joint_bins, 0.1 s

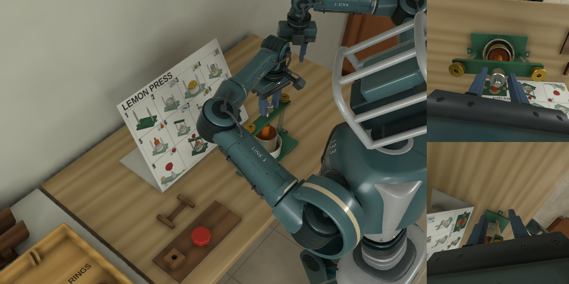R joints 129 52 -119 95 -67 91 87, 464 -296 1094, 0 0 -100, -76 -65 0, 42. L joints 107 -1 -92 82 -73 90 74, 403 -94 1060, 0 -2 -100, 16 99 -1, 41. Torso joints 393. Base. Camera -165 811 2033, 45 -52 -73, -75 -66 1

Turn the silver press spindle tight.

128 128 128 128 128 128 128 97 130 128 126 128 130 127 155 95 128 128 128 128
